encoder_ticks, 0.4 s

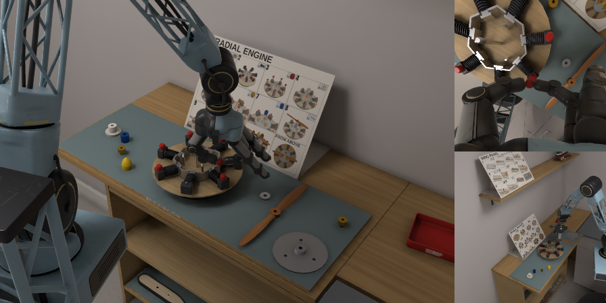R joints -8 20 -42 132 37 31 17, 499 -216 1028, 14 2 -99, 17 -99 1, 13, tips 0 -20 158, 30 111 168, 0 16 160, -30 113 167. Torso joints 560. Base. Camera -526 -553 1844, 77 24 -59, 31 -95 1
1957,2274,1574,3554,2468,2404,2245,13,0,-20,158,30,111,168,0,16,160,-30,113,167,560,0,0,2048

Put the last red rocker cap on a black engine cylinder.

1860,2228,1557,3671,2487,2311,2379,9,0,-19,157,30,116,164,0,13,159,-30,117,164,560,0,0,2048
